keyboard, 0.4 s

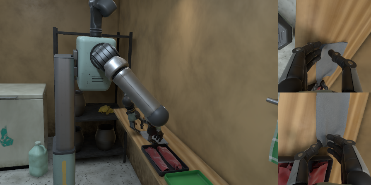R 148 650 1445, 22 86 46, 71 -46 53, 12, tips 0 -16 145, 23 14 146, 0 14 147, -23 14 147. L 42 653 1630, 41 90 12, 77 -42 48, 18, tips 0 19 145, 23 -17 147, 0 -17 147, -23 -17 147. Base. Camera 691, 1 23 97, 100 -6 0

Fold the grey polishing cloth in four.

R> a6 r15 s4 k1 z6 thumb 0 -3 0 index 0 3 0 middle 0 3 0 ring 0 3 0 L> a6 r14 s2 j1 z5 thumb 0 2 0 index 0 -2 0 middle 0 -1 0 ring 0 -2 0
